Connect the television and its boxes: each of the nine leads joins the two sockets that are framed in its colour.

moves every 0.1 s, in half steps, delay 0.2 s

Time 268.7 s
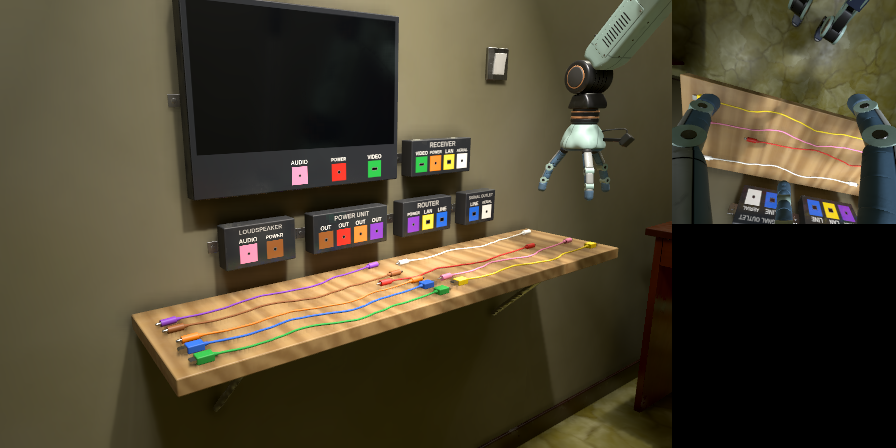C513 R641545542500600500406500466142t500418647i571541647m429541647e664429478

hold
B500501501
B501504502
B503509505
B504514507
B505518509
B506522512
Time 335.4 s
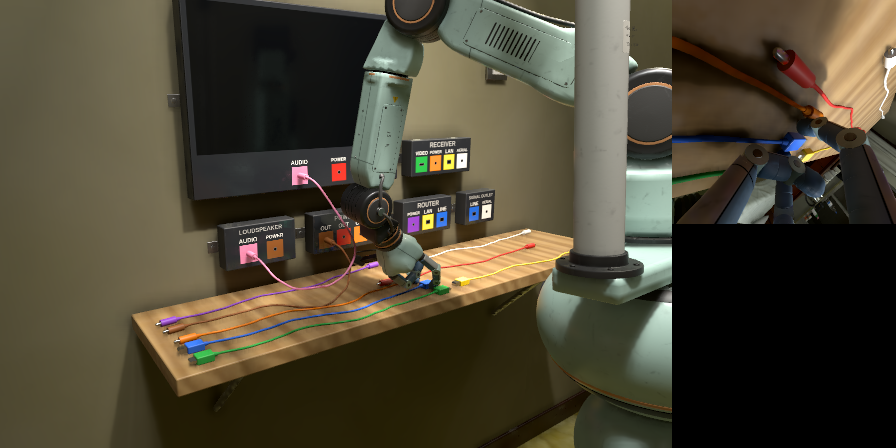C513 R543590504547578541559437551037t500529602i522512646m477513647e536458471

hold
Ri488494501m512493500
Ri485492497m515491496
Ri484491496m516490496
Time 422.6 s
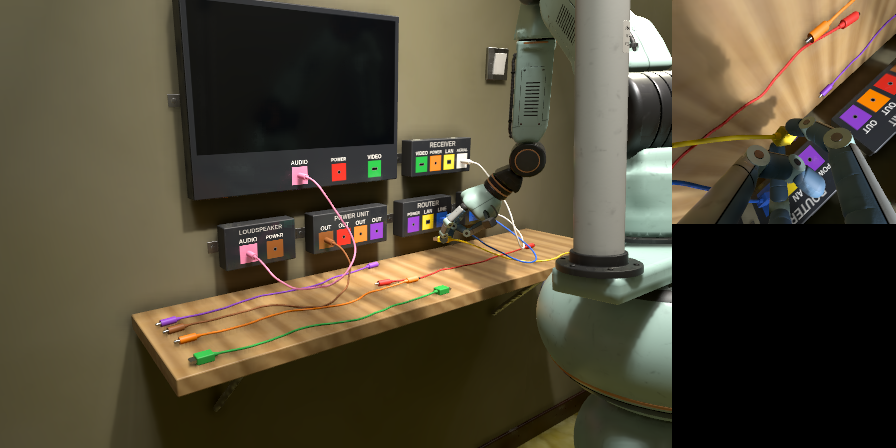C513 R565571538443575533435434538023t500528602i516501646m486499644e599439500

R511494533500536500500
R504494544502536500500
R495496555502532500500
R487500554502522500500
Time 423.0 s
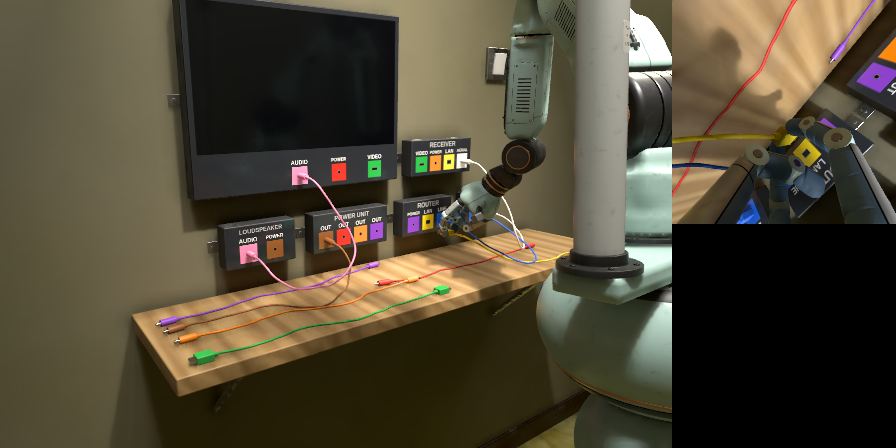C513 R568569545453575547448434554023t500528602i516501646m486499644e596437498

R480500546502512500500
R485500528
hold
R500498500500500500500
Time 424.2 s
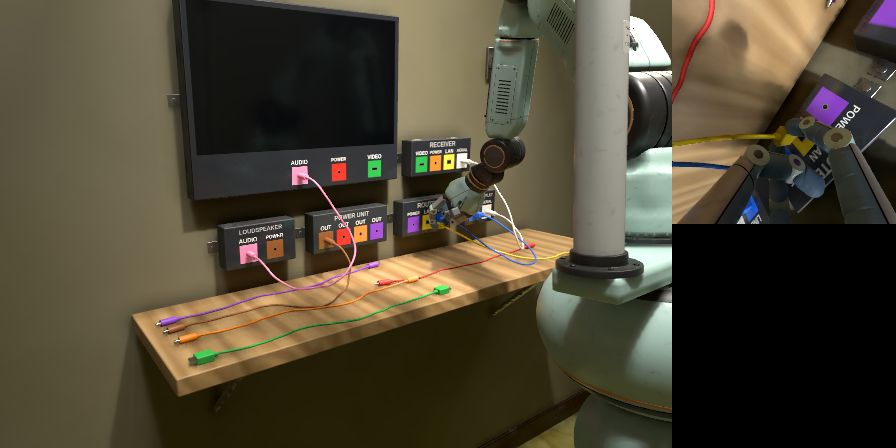C513 R564568559459573554456432559023t500528602i516501646m486499644e592439499

hold
R500498502
R498498504502498500500
R497498506
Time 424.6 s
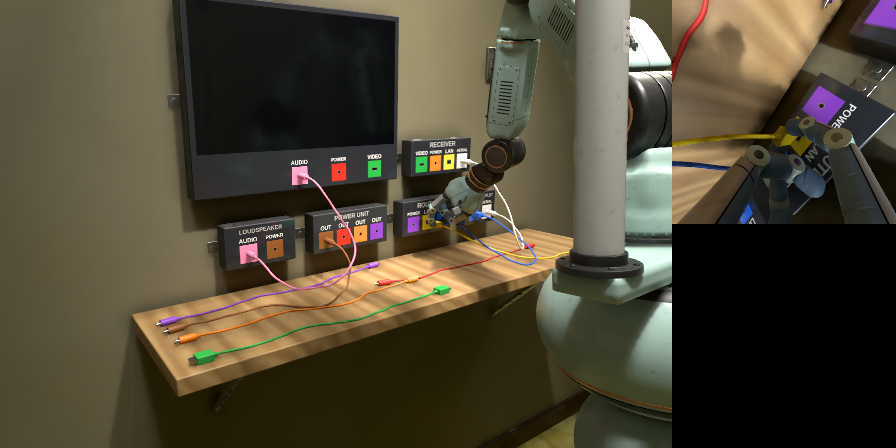C513 R564567560457572554456431557023t500528602i516501646m486499644e593440500

R497500506
R495500507
R495500507
R495500507
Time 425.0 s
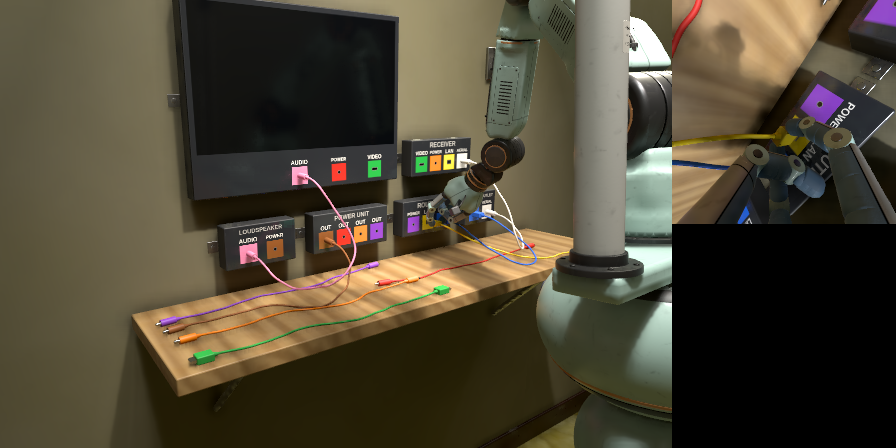C513 R563567561456572554455431556023t500528602i516501646m486499644e593440500

R495500509
R495500509
R495502509
R495502509
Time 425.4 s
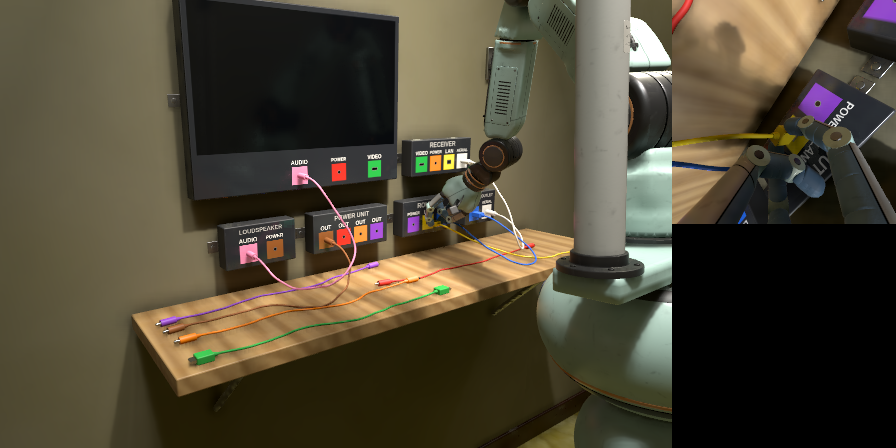C513 R562567562456572554455431556023t500528602i517499645m487497643e593440500

hold
hold
hold
hold
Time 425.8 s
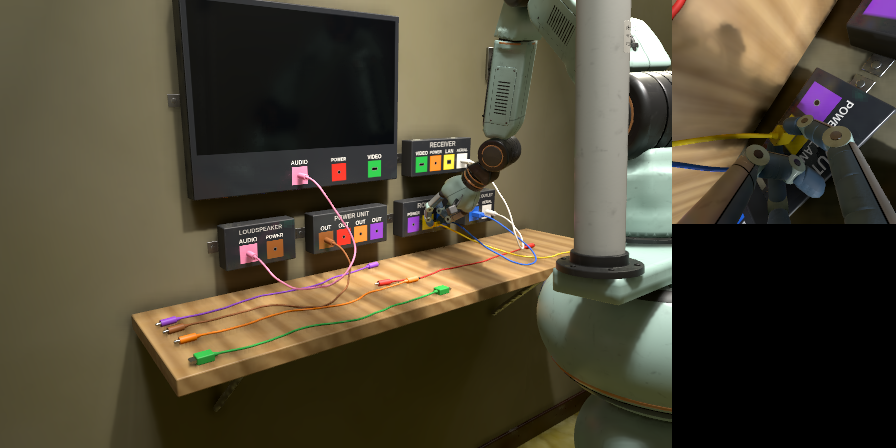C513 R562567563456572554455431556023t500528602i517498645m487496643e592440500

Ri500503499m500503498
Ri511506499m490506499
Ri510506498m490506498
Ri510506498m490506498
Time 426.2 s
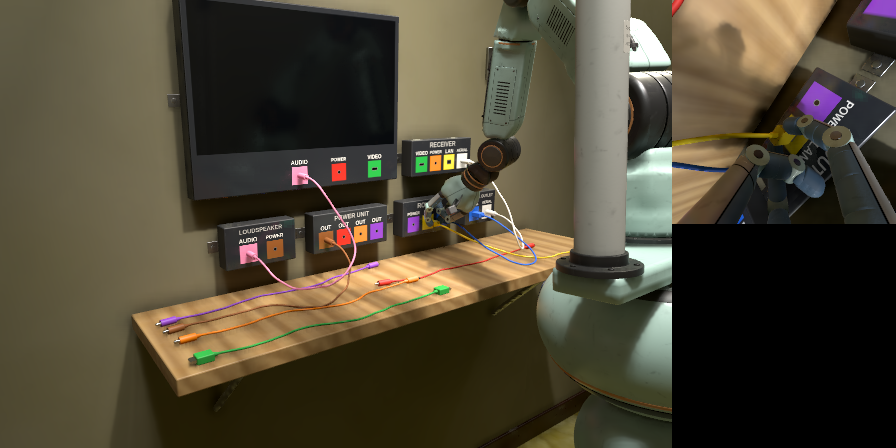C513 R562567563456572554455431556024t500528602i517498645m487496643e592440500

Ri501505501m494508502
Ri495505503m501507505
Ri492504504m505505505
Ri493503502m505503503
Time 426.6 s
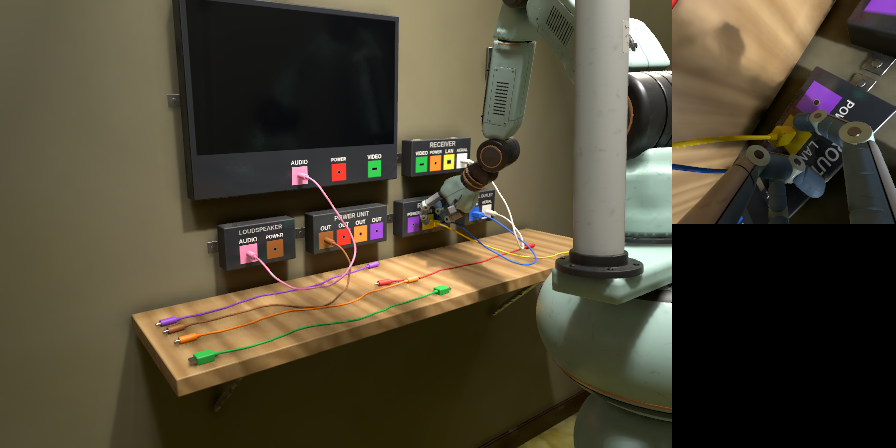C513 R562567563456572554455431556037t500528602i527505643m476504641e592441500

Rm504501502
Ri498501500m502501501
hold
hold
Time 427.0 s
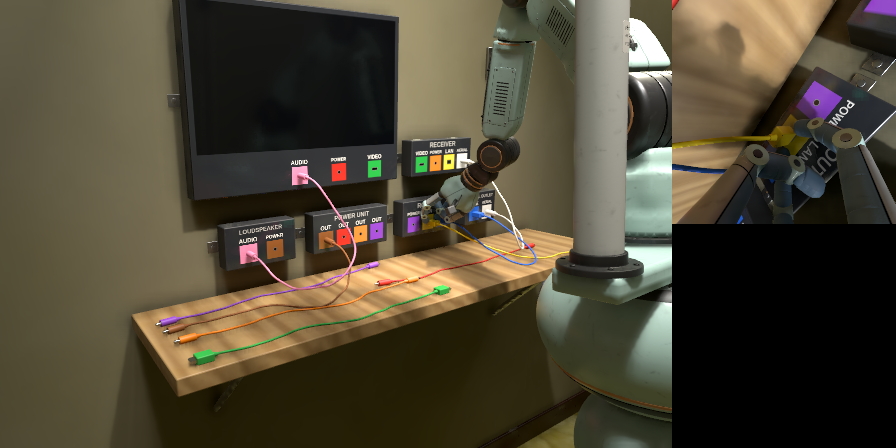C513 R562567563456572554455431556032t500528602i519510646m480510646e592441500

R509502487498504498500
R515506472496510496500
R519508468498512496500
R517506472498510498500
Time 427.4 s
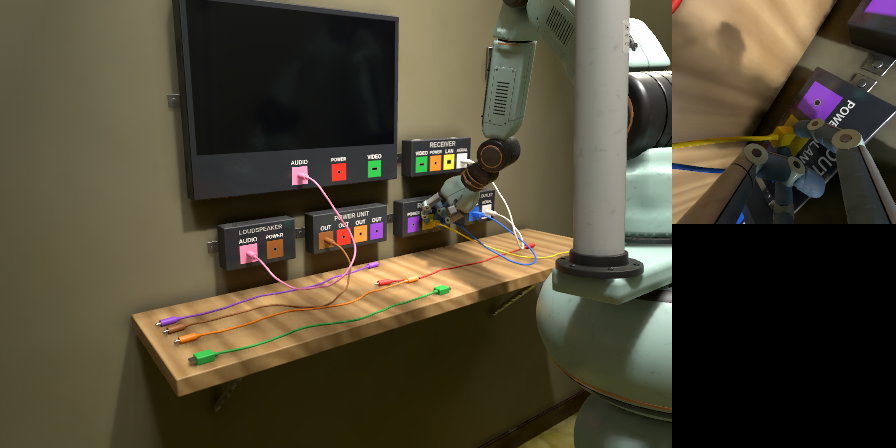C513 R562567562457573554455431557031t500528602i519510646m481510647e592440500

R510504483
hold
hold
R500500500
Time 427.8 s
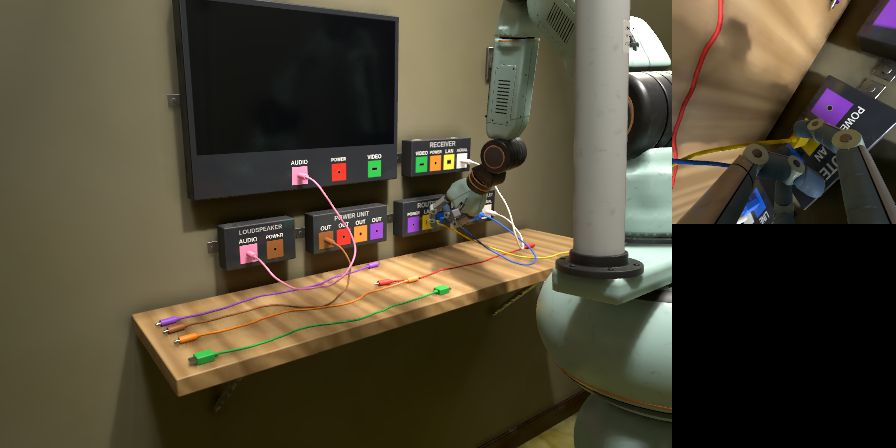C513 R566569556462574556459433561031t500528602i519510646m481510647e592439499

Ri491496500m508496500
Ri490495500m510495500
hold
hold
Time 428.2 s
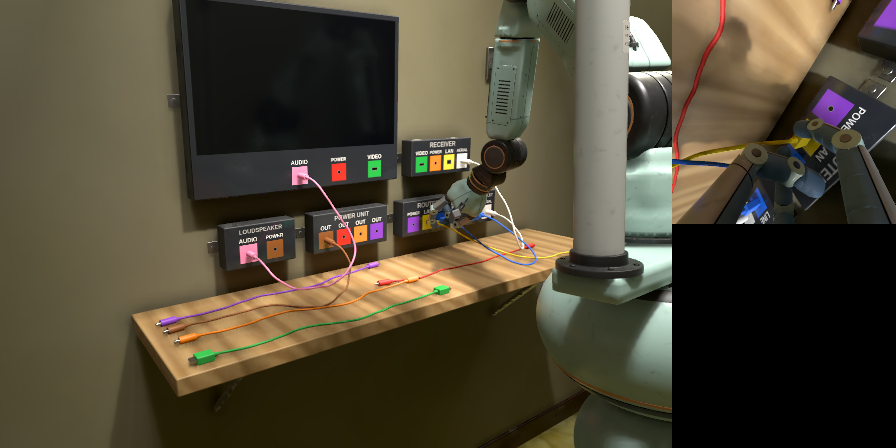C513 R566569556462574555459433561029t500528602i517509647m483510647e592439499

hold
hold
hold
hold
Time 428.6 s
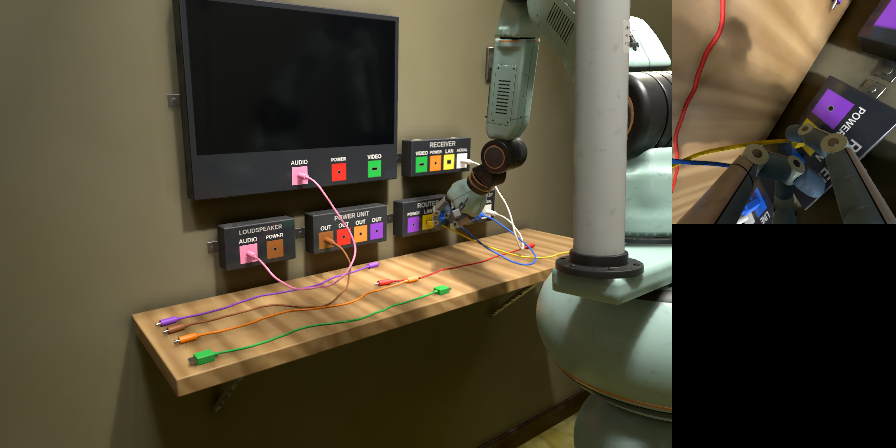C513 R566569556462574555459433561017t500528602i509505647m490506647e592439499

hold
hold
R495500509
R488498517
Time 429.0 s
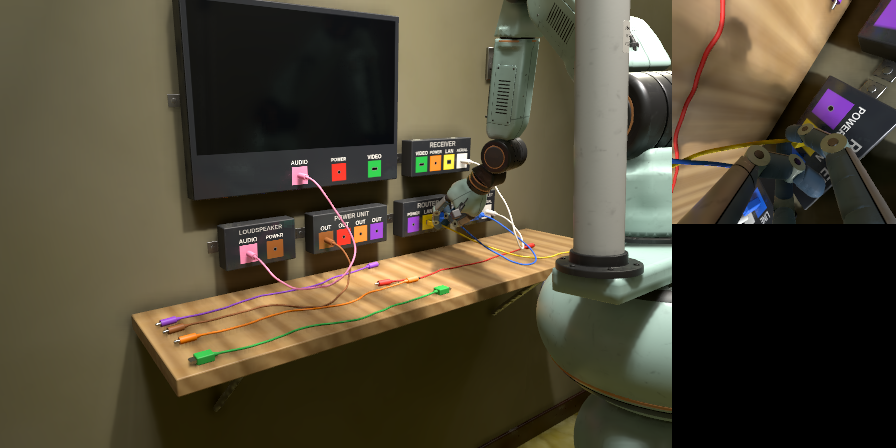C513 R566569556462574555459433561017t500528602i509505647m490506647e592439499

R486498521i499500500
R484498524i498503501m502503501
R482498526i497509502m503509502
R481498528i496517504m505517503
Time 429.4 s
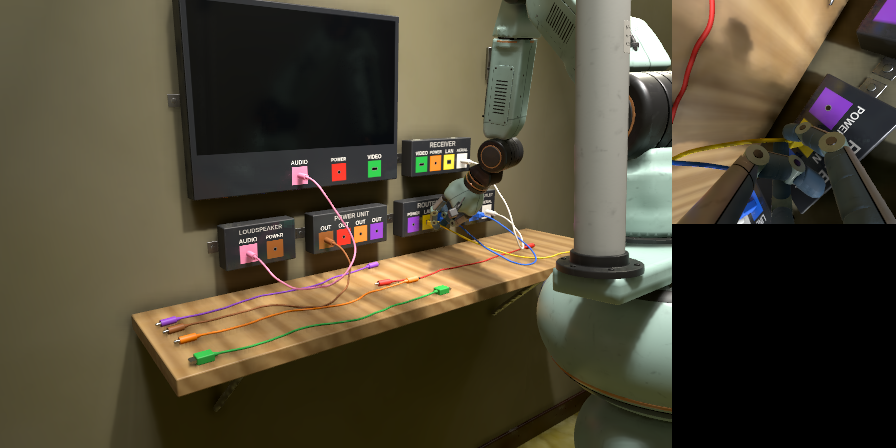C513 R564569558462575555458433562016t500528602i510500645m490500646e591439499

R483498528i499522505m502521504
R484498524i503524506m499523505
R493502511i505526506m496525506
R500502500
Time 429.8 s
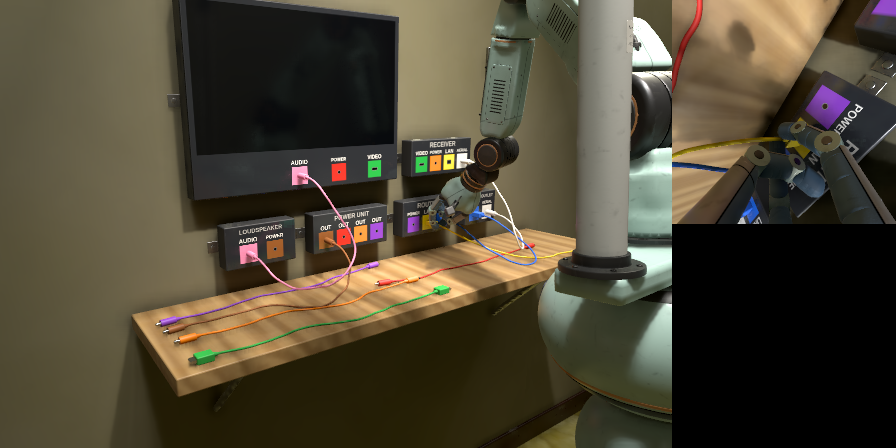C513 R563568560463575554458434562015t500528602i509497645m491497645e590440499

R503502494
R505500491
R504498496i499496497m502496497
Ri498488495m504489494
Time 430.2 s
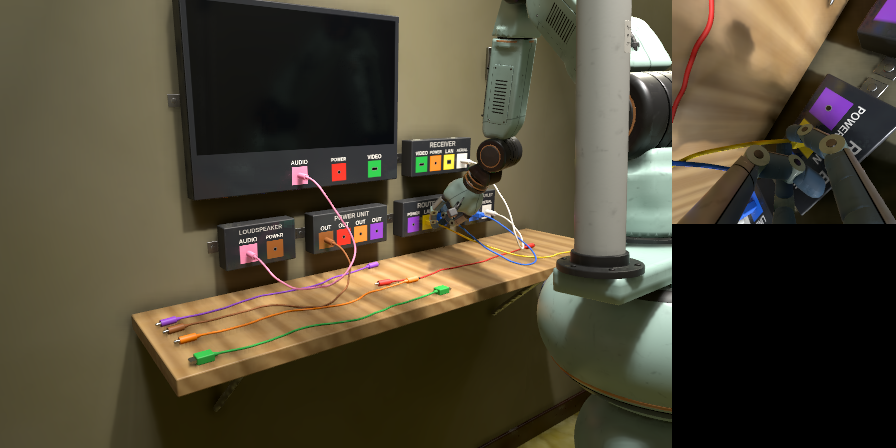C513 R565569558463575555458434562019t500528602i509508648m490508649e591439499

Ri498482493m504484493
Ri499494498m502494498
Ri499503501m501501500
Ri506510502m493508501
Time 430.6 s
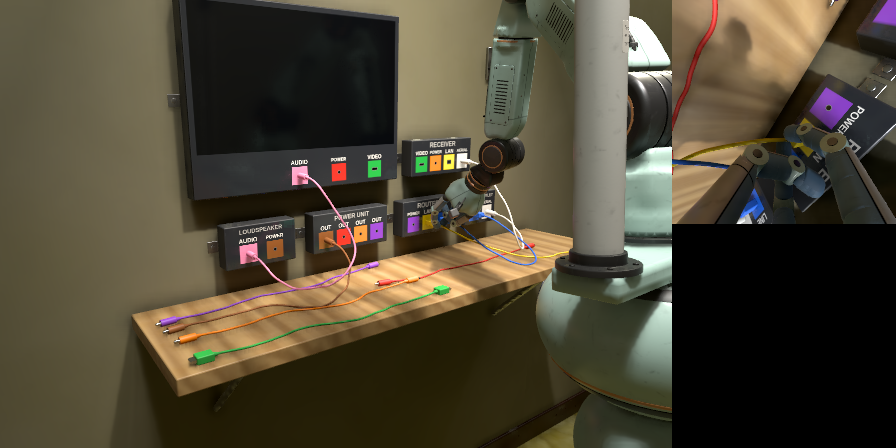C513 R565569558462574555458433561015t500528602i509501645m491503646e591439499

Ri510511501m489509500
Ri512509501m488509501
Ri510507501m491506501
hold
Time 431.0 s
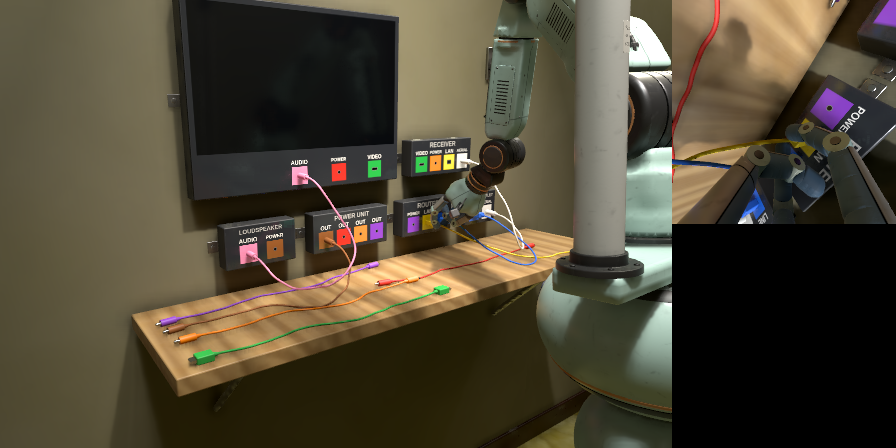C513 R565569557462574555458433561023t500528602i513506646m486507646e591439499

hold
Rm499501500
hold
hold
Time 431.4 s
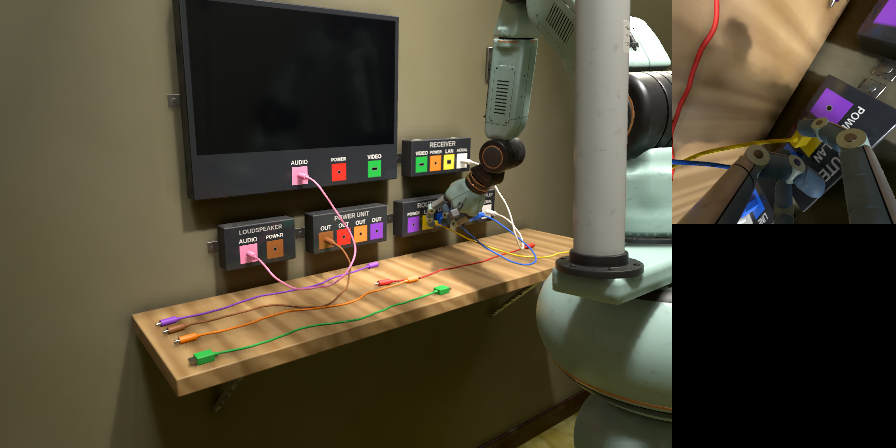C513 R565569557462574555458433561037t500528602i522513647m477513647e591439499

hold
hold
hold
R514488481498502498500
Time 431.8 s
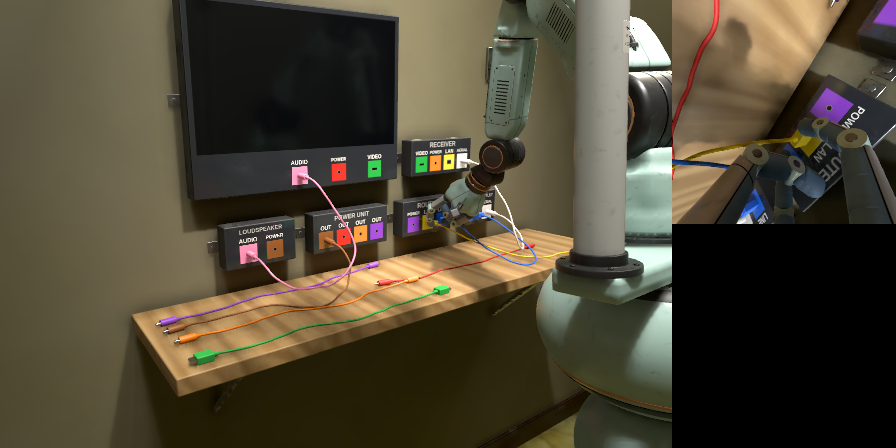C513 R565569557462574555458433561038t500528602i523513647m477513647e591439499

R530476461496504496500
R547464445491506495500
R560460436487510491500
R570456437483516490500
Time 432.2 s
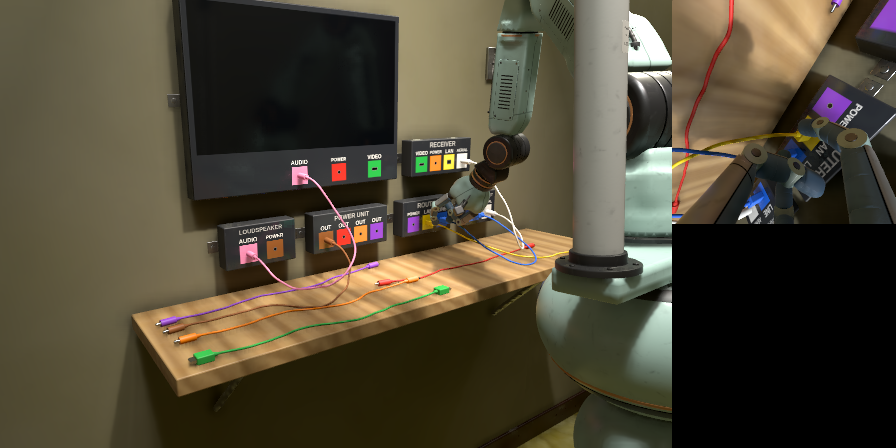C513 R568566553464575555459434563038t500528602i523513647m477513647e593436496

R575458446479520490500
R584462459479524490500
R592468473483528492500
R598478492489532495500
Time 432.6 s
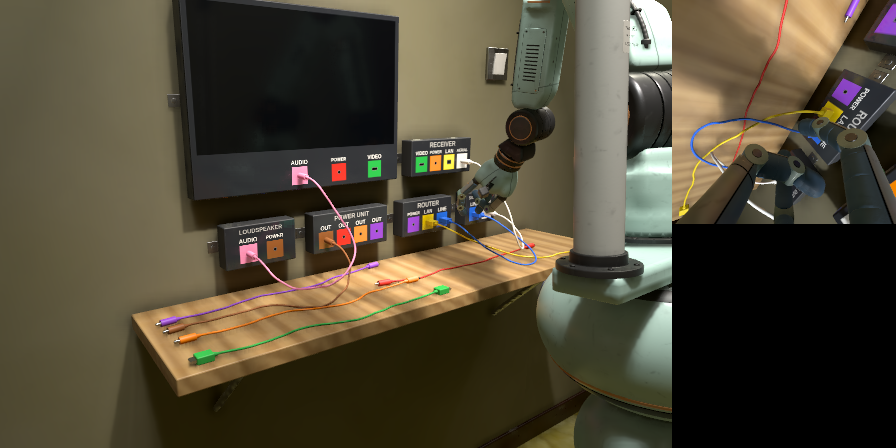C513 R583557540474584549462445575038t500528602i523513647m477513647e599423481

R600488510498536498500
R597496528504536500500
R592502539510534499500
R587508546514534499500
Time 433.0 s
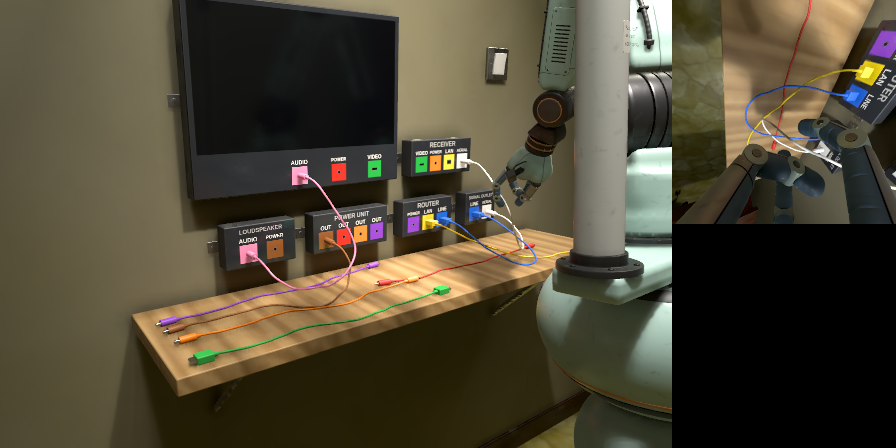C513 R604552537488588547480452585038t500528602i523513647m477513647e606418474

R581512548514534499500
R578512553514536499500
R571514551514536499500
R567516550512536497500
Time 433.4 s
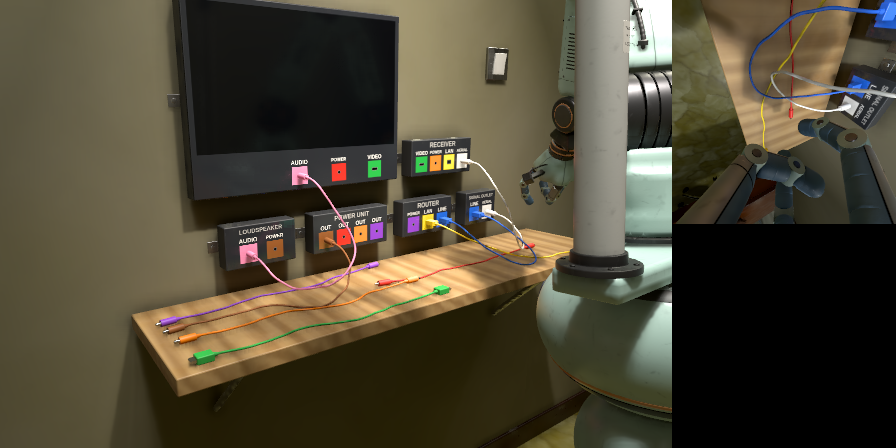C513 R624554546501583555501445583038t500528602i523513647m477513647e613422480

R563516548510536497500
R563516548508536497500
R561516546506536495500
R557514545504536496500
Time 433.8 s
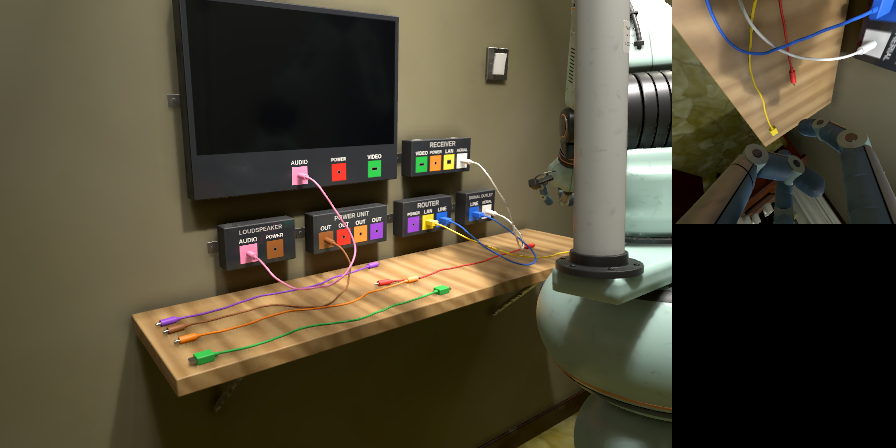C513 R639557557517579560522438575038t500528602i523513647m477513647e617428488

R555516543504538498500
R552518541502538498500
R550518539500536498500
R548520539500536500500
